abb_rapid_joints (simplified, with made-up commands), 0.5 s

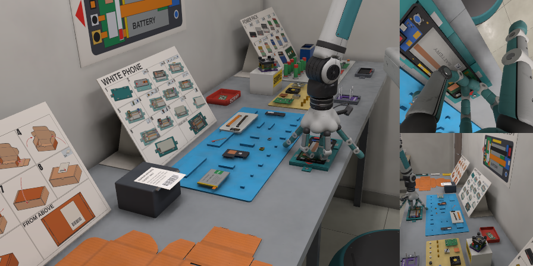R joints -35 32 127 0 22 -36, 391 235 17, 0 0 -100, 33 95 0, 0, tips 0 -6 133, 106 -34 135, 7 6 134, -6 5 134, -104 -34 137. Torso joints 705. Base. Camera 519 1361 576, 16 -90 -39, -99 -15 -6
MoveAbsJ [-35.1,31.9,126.5,0.5,21.5,-36.4], v10, fine, tool0;
g_MoveTo 0.0;
Set_thumb [0.0,-5.7,132.9];
Set_index [106.1,-34.4,135.3];
Set_middle [6.9,5.7,133.8];
Set_ring [-5.7,4.8,133.8];
Set_little [-104.1,-33.8,136.8];
Set_torso [705.0];
Set_base [0.0,0.0,0.0];

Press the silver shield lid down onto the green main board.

MoveAbsJ [-35.0,33.4,126.4,0.4,20.3,-36.4], v20, fine, tool0;
g_MoveTo 7.2;
Set_thumb [0.0,14.4,112.2];
Set_index [104.1,-34.1,136.4];
Set_middle [-8.0,-10.8,113.9];
Set_ring [9.3,-12.6,114.9];
Set_little [-104.6,-34.1,136.6];
Set_base [0.0,0.1,0.0];
